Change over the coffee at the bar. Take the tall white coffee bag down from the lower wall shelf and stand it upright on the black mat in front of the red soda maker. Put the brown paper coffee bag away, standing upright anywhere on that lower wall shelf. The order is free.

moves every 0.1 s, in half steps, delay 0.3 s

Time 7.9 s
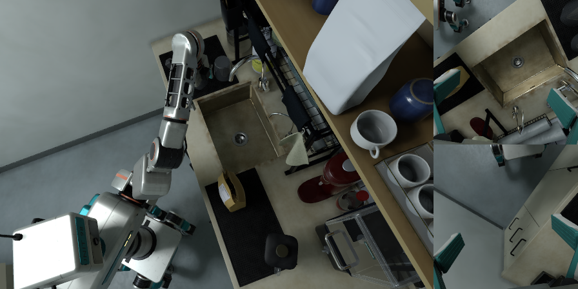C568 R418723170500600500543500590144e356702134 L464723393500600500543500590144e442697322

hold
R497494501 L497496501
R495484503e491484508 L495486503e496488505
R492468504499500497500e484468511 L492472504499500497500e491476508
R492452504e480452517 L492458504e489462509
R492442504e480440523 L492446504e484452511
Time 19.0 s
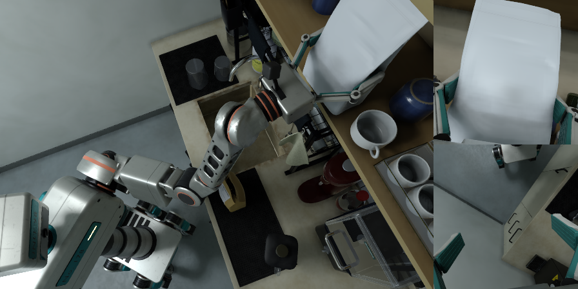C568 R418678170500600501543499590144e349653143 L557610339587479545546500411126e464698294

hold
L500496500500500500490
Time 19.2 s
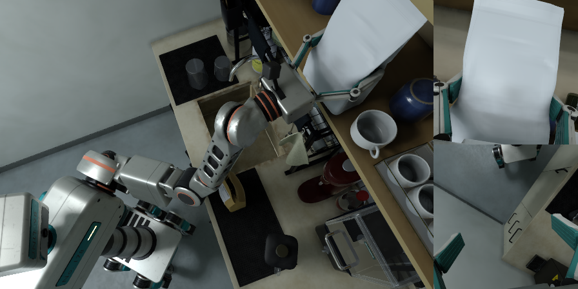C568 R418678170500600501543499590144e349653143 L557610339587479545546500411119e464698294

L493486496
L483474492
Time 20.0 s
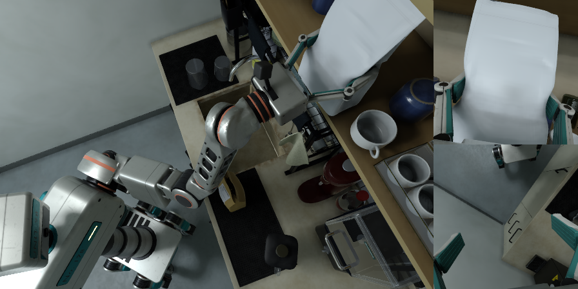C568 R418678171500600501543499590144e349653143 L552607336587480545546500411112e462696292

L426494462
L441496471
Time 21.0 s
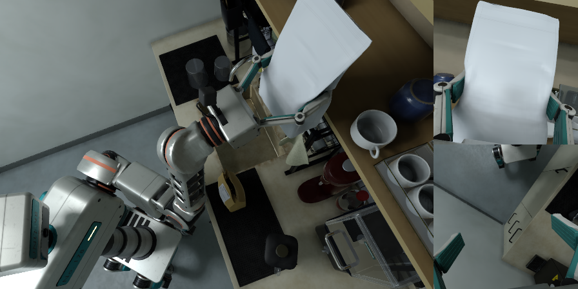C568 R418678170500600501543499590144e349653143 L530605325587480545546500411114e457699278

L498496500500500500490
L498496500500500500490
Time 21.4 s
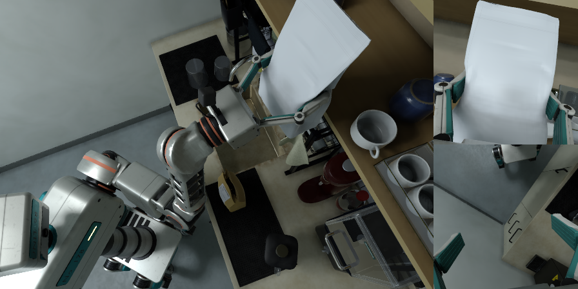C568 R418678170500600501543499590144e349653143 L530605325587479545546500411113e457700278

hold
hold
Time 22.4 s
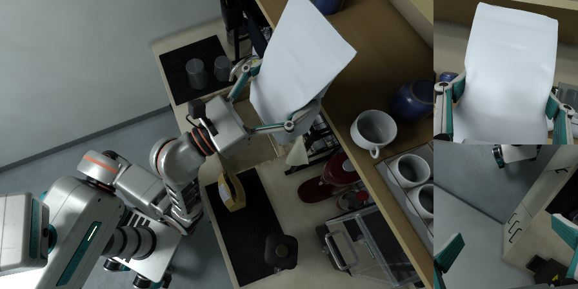C568 R418678170500600501543499590144e349653143 L524608321585478549550500413112e456703274

L504632454503470496500
L512636462503480496500
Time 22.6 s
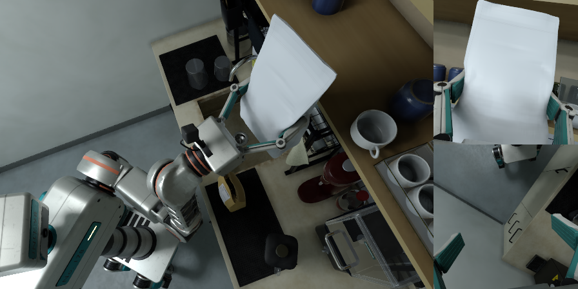C568 R418678170500600501543499590144e349653143 L519615315580478555557500418115e455710269

L511636466505486495500
L511636468505492495500
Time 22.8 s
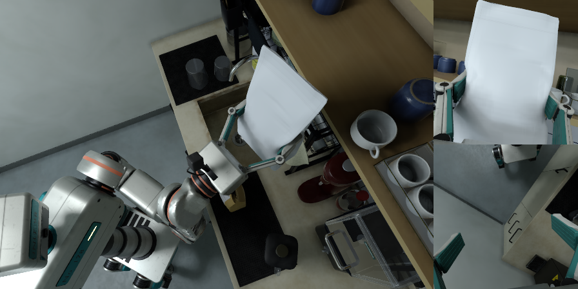C568 R418678170500600501543499590144e349653143 L519626311574476563565500424111e456721268

L511636468
L507636467503500496500
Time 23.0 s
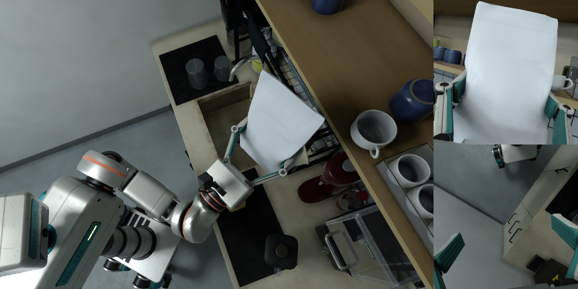C568 R418678170500600501543499590144e349653143 L520638307570475566569500427111e456733268

L501636464503504496500
L496636462503506496500
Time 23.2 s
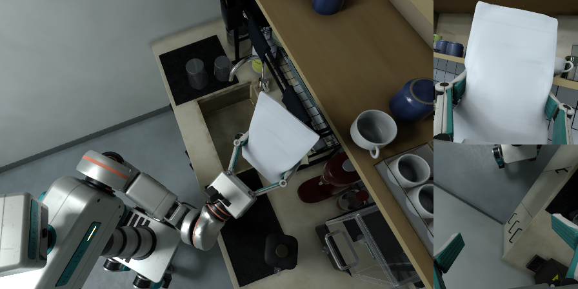C568 R418678170500600501543499590144e349653143 L521649305569473567570500429111e455745270

L492634461503510496500
L490634461502512498500e444616541
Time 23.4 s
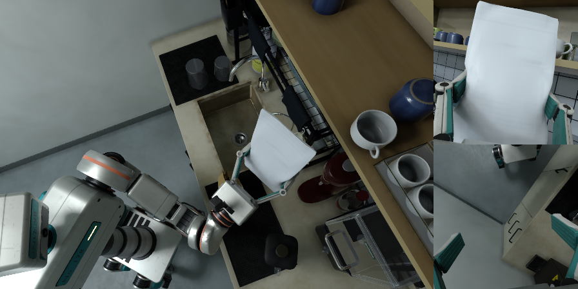C568 R418678170500600501543499590144e349653143 L522661302569471567570500428111e452756271

L486632460502514498500
L480632457500514498500
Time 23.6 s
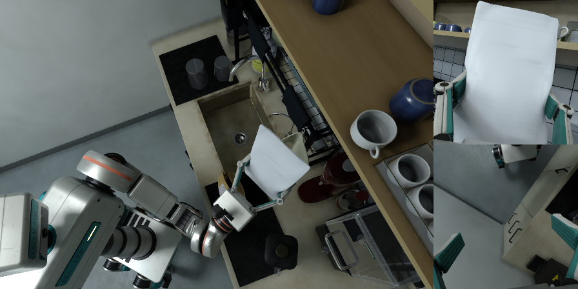C568 R418678170500600501543499590144e349653143 L521673298570470565568500427111e448767273

L476630456500516498500
L471630453500518498500
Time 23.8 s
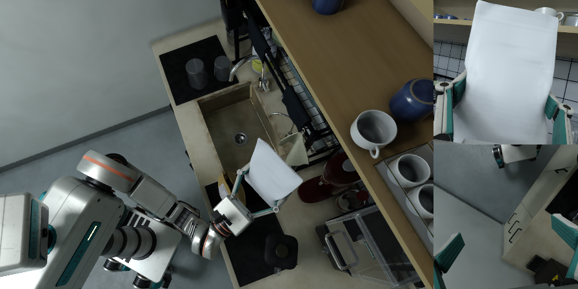C568 R418678170500600501543499590144e349653143 L521685295572469562565500424111e443777277

L469628453500518500500
L465628452500520500500
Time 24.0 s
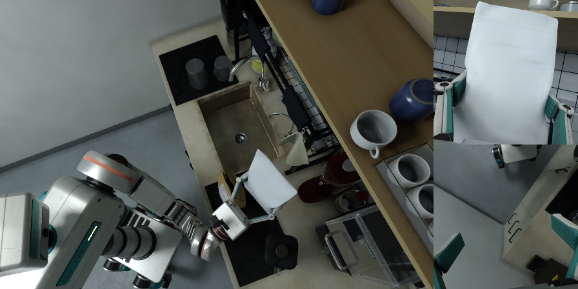C568 R418678170500600501543499590144e349653143 L519696291575469559562500421111e437786281

L461626451500520500500
L457626450500522500500
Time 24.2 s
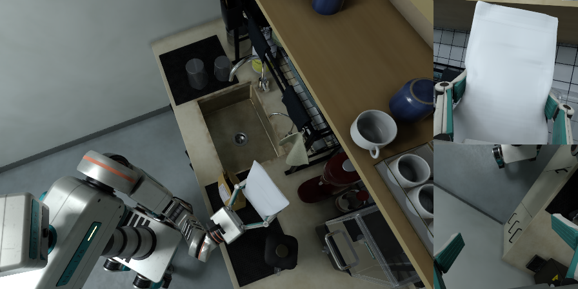C568 R418678170500600501543499590144e349653143 L517708287578468554557500418111e431794285

L453624449500524502500
L451622449499526504500
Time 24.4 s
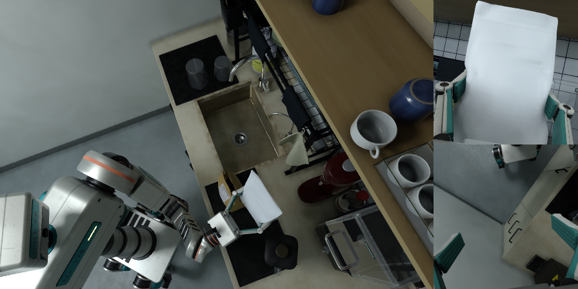C568 R418678170500600501543499590144e349653143 L514719283581468549552500415111e424801290

L447620450499526506500
L447620452497526505500
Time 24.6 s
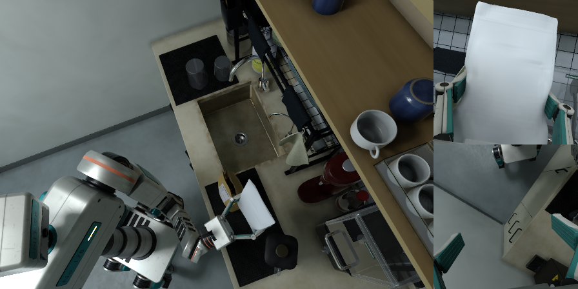C568 R418678170500600501543499590144e349653143 L510730279584468544546500411111e417807296

L446624454496526507500
L451628463496524509500
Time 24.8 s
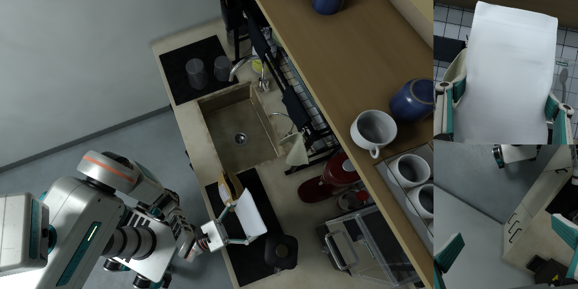C568 R418678170500600501543499590144e349653143 L506741274588470537539500408111e410811302

L457632473498520512500
L471636484498514510500
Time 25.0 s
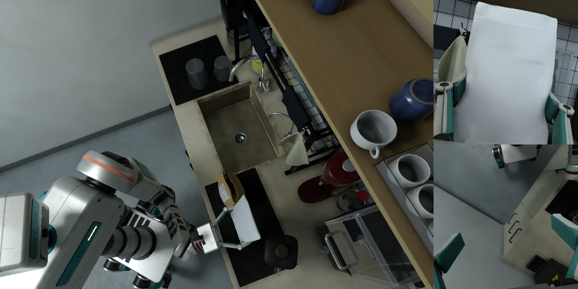C568 R418678170500600501543499590144e349653143 L502751270591472531532500405111e403814308

L483636492498510508500
L492634498e489500551
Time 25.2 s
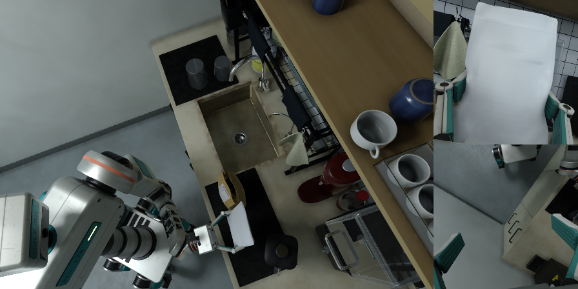C568 R418678170500600501543499590144e349653143 L497762267594474524525500403111e398816314

L498626502
L500608502
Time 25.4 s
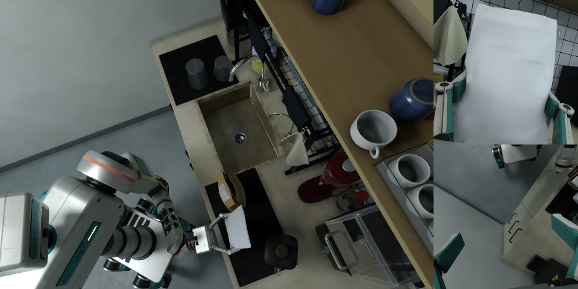C568 R418678170500600501543499590144e349653143 L495774265595477520521500402111e393817320

L500590500
L498568500
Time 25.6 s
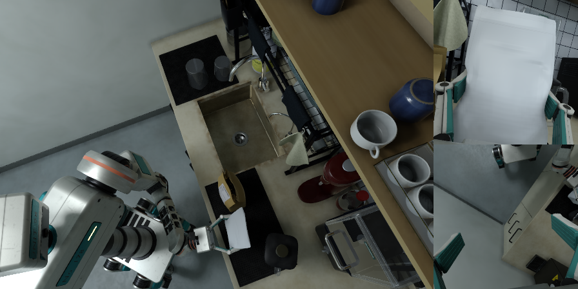C568 R418678170500600501543499590144e349653143 L494786265596479519519500402111e392817325

L498550500
L500526500
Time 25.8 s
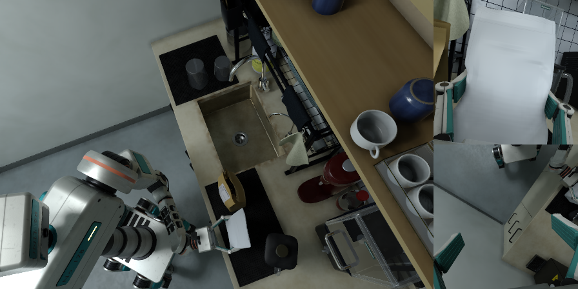C568 R418678170500600501543499590144e349653143 L494795265596479519519500402111e392817327

hold
hold
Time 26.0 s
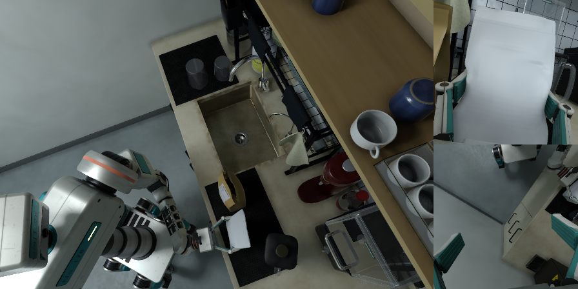C568 R418678170500600501543499590144e349653143 L494801265596479519520500402111e392817327

hold
hold
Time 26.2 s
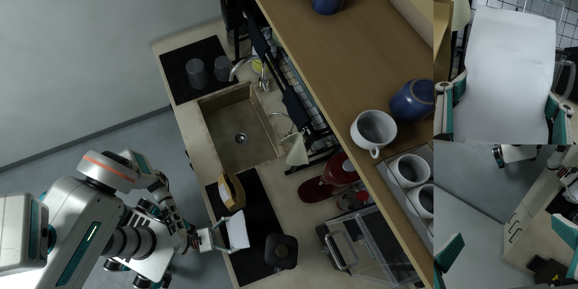C568 R418677170500600501543499590144e349653143 L494803265596478519519500402111e392817327

hold
hold
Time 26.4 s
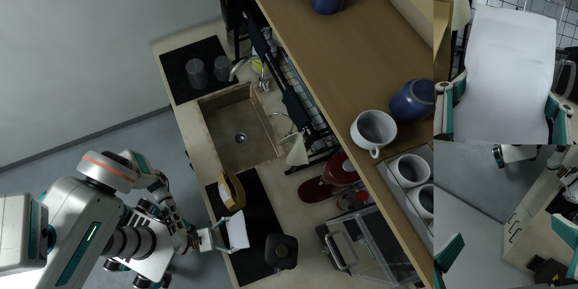C568 R418678170500600501543499590144e349653143 L494803265596478519519500402111e392817327

L502498500500500500500
hold
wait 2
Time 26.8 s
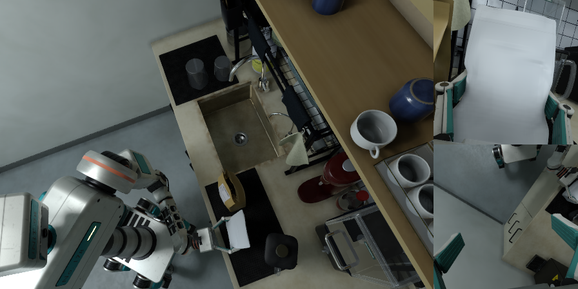C568 R418678170500600501543499590144e349653143 L494803265596478519520500402111e392817327

L500504500500500500533
hold
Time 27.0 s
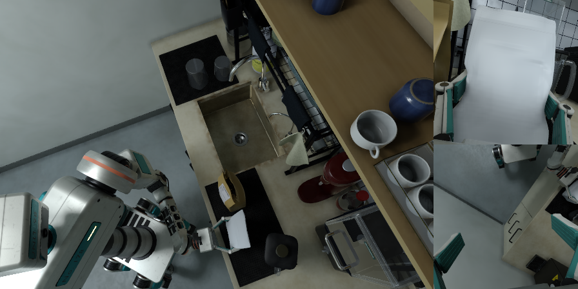C568 R418678170500600501543499590144e349653143 L494803265596478519520500402111e392817327

hold
hold
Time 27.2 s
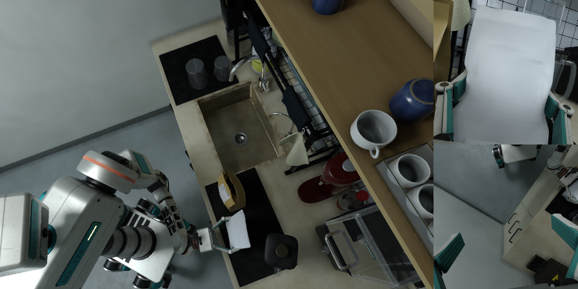C568 R418678170500600501543499590144e349653143 L494803265596478519520500402111e392817327

hold
L486502497500500502500
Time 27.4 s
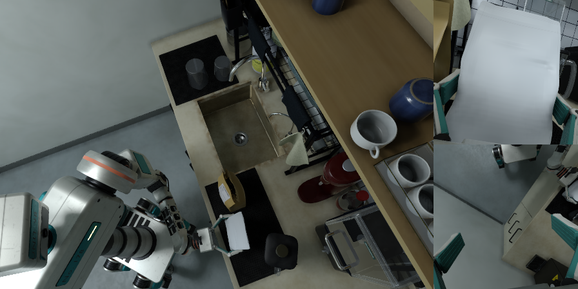C568 R418678170500600501543499590144e349653143 L494803265596478519520500402143e392817327

L468506495
L445506490
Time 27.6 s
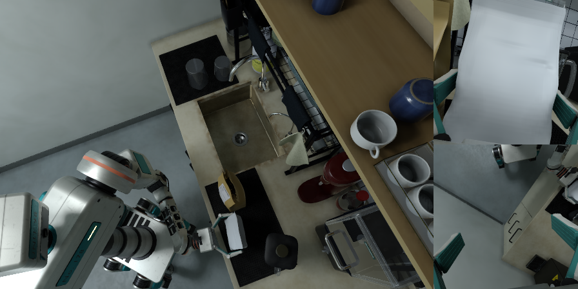C568 R418678170500600501543499590144e349653143 L494803265596478519520500402144e392817327

L427502487
L408500483500502500500
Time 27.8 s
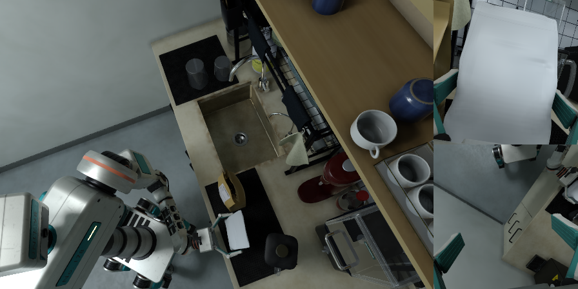C568 R418678170500600501543499590144e349653143 L493803265596479519520500402144e392817327

L391500483502504500500
L391508502500514498500
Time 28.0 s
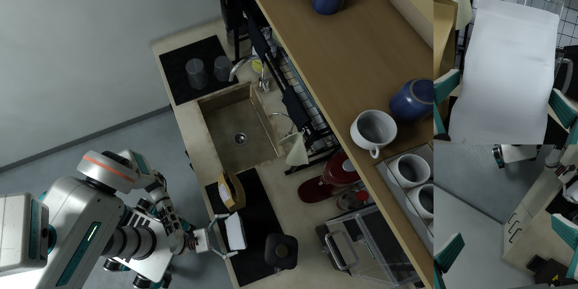C568 R418678170500600501543499590144e349653143 L489804264596479519519500402144e389817327

L407522525501526496500
L434540554500538492500
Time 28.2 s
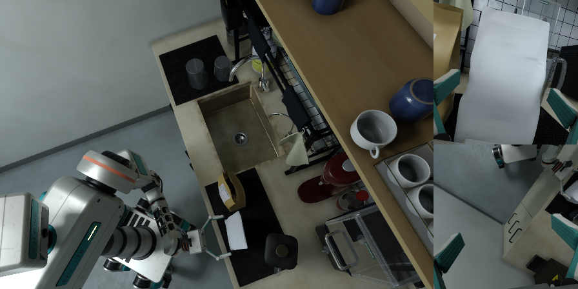C568 R418678170500600501543499590144e349653143 L481804263596480518519500402144e384817327

L457554571500544492500
L468564583500546492500
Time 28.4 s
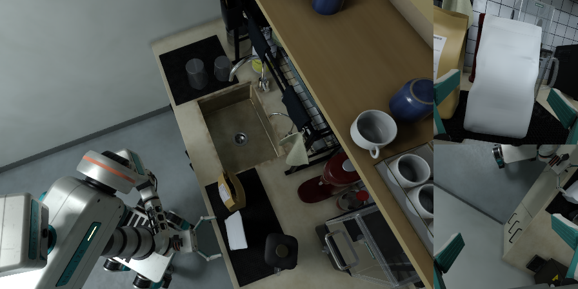C568 R418678170500600501543499590144e349653143 L471804263597479514515500401144e377817329

L471566592501548496500
L466558603502546500500
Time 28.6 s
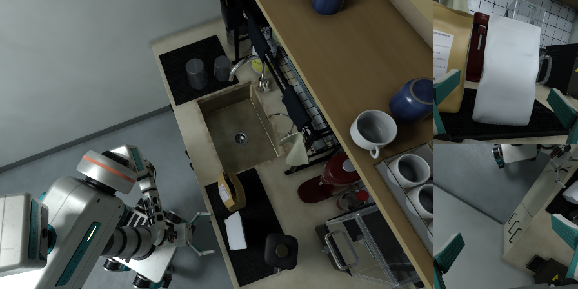C568 R418678170500600501543499590144e349653143 L466808267597477503503500400144e376815341

L462544615503546507500
L459524620503544513500
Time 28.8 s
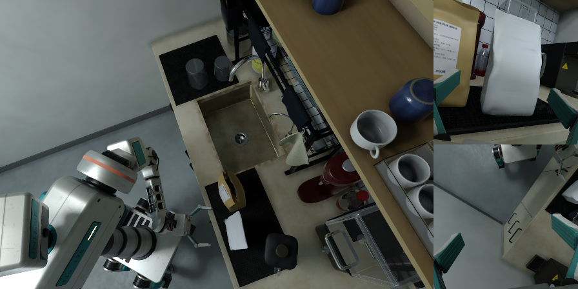C568 R418678170500600501543499590144e349653143 L463813274596475490489500401144e380810357

L458508624507542516500
L464492625508542518500
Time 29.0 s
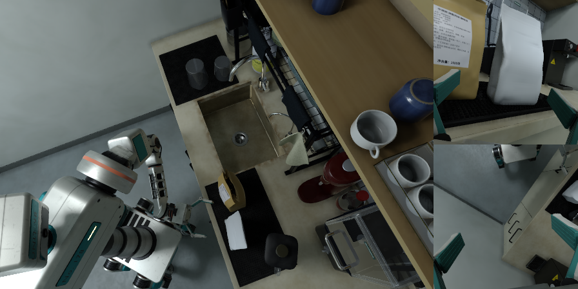C568 R418678170500600501543499590144e349653143 L460818283594476476476500403144e385802371

L469480626509542516500
L484468627509542514500
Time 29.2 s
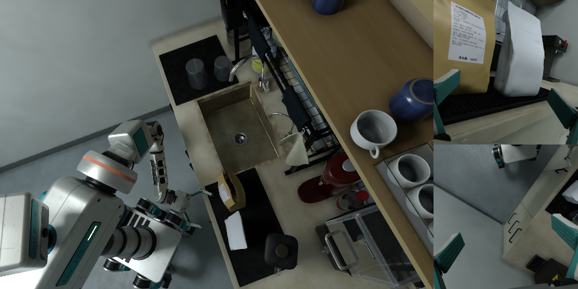C568 R418678170500600501543499590144e349653143 L456820294591480463463500407144e391790384

L494464627508542510500
L513458625505544507500
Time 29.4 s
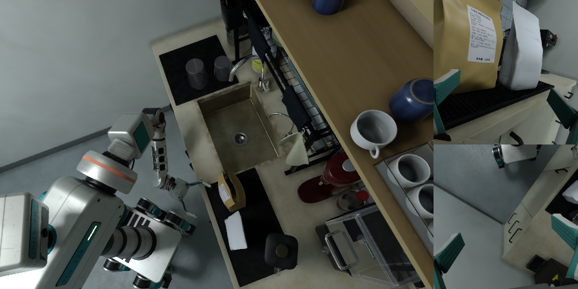C568 R418678170500600501543499590144e349653143 L453820304586486452451500413144e397775395

L530458621502544502500
L553460609498544498500
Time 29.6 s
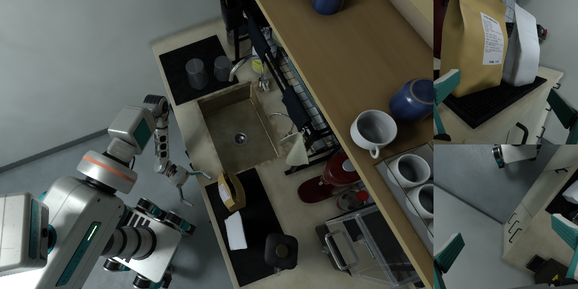C568 R418678170500600501543499590144e349653143 L451817315580491441441500420144e406759402

L574464593493542492500
L587472561488534489500
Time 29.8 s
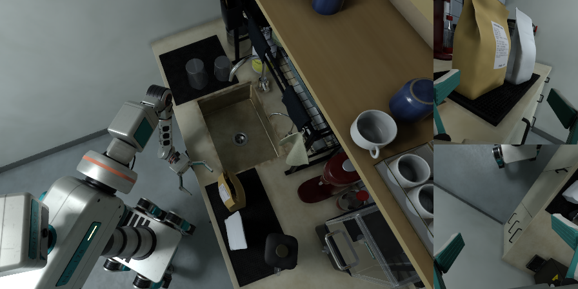C568 R418678170500600501543499590144e349653143 L452814326572495431430500428144e414743403

L592482529486526489500
L580490498486514491500
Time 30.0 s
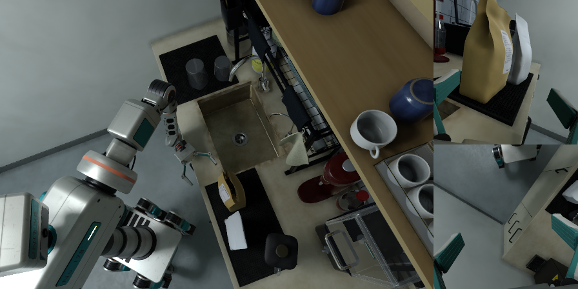C568 R418678170500600501543499590144e349653143 L457811335562494422422500438144e421733402

L562496478491506494500
L538498475495502497500
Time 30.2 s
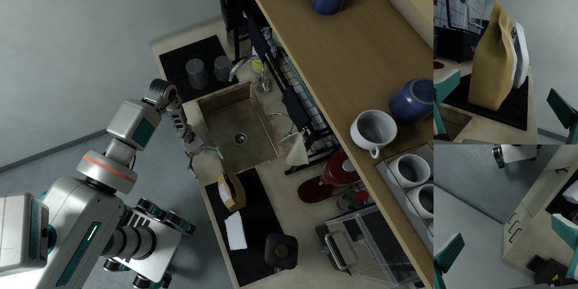C568 R418678170500600501543499590144e349653143 L464808340553490416415500447144e422731401

hold
hold
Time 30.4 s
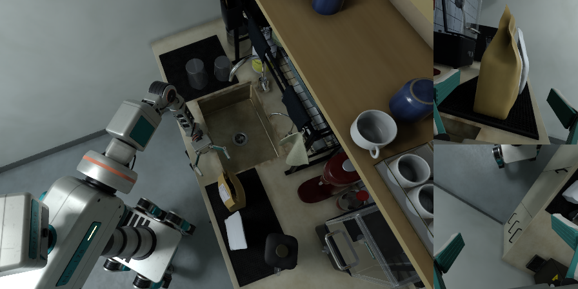C568 R418678170500600501543499590144e349653143 L471808340548485414413500451144e421734402

hold
hold
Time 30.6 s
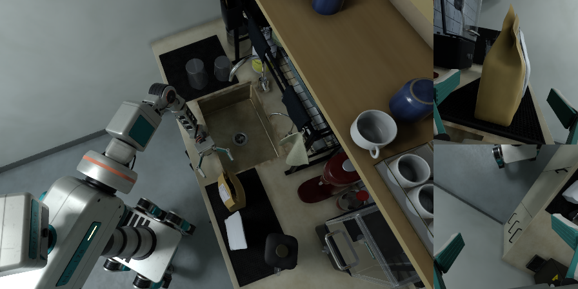C568 R418678170500600501543499590144e349653143 L474807337548483414413500451144e420737402

L508498479500498500500
L519494459500496500500
L534492436
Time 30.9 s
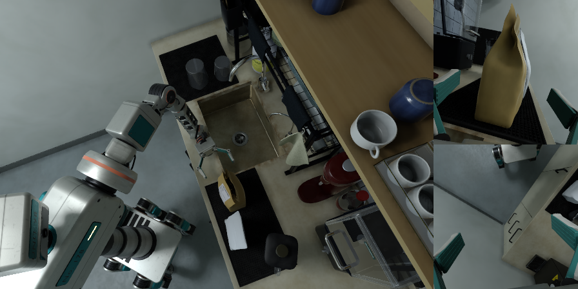C568 R418678170500600501543499590144e349653143 L474808337548483414413500451144e420738402

L543494423
L545498420
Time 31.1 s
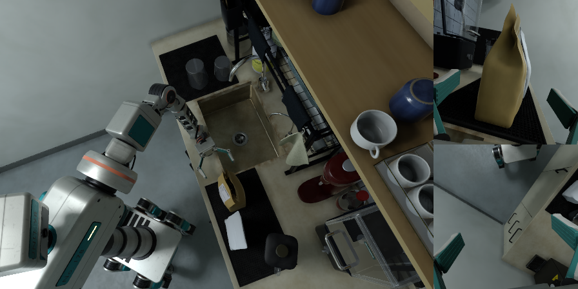C568 R418678170500600501543499590144e349653143 L475808337548483414413500451144e420738402

L543500423
L542500427
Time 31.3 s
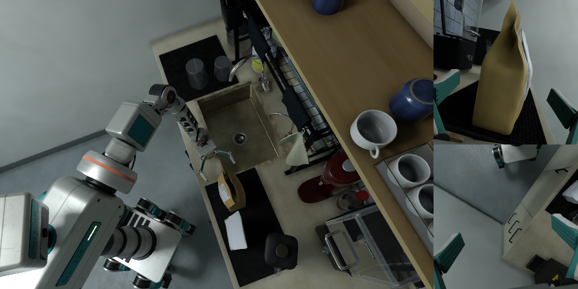C568 R418678170500600501543499590144e349653143 L477807332549483415413500450144e420739402

L539498432502500500483
L535500442
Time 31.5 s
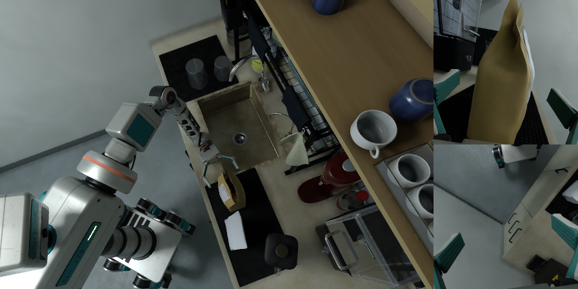C568 R418678170500600501543499590144e349653143 L481807325549482415414500450144e420742401

L528500453
L516500471
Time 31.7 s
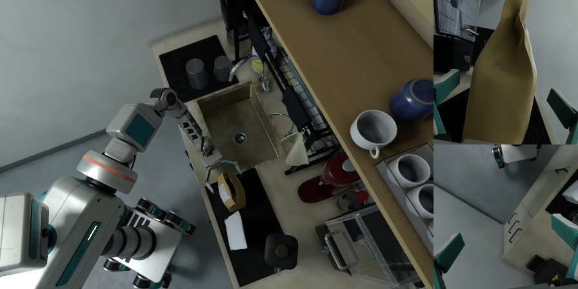C568 R418678170500600501543499590144e349653143 L484807318549482415413500450144e419745401

L509500486
L503500496
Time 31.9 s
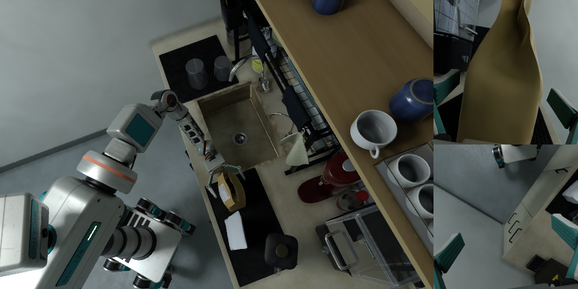C568 R418678170500600501543499590144e349653143 L488806313549482415414500450143e419748400

L500500500500500502460
L500500500500500502460
